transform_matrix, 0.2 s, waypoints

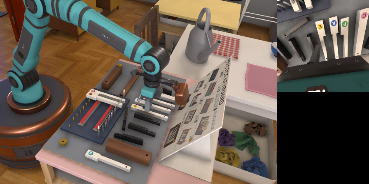R 896 -37 56, 0 0 -100, -13 99 0, 21. Camera 1153 -714 731, -32 70 -64, 88 47 8
matrix: -0.992 -0.126 -0.002 0.896 -0.126 0.992 -0.001 -0.037 0.002 0.000 -1.000 0.056; gripper: 0.021

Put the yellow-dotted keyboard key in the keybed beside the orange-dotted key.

matrix: -0.992 -0.126 -0.001 0.896 -0.126 0.992 -0.001 -0.037 0.001 -0.001 -1.000 0.033
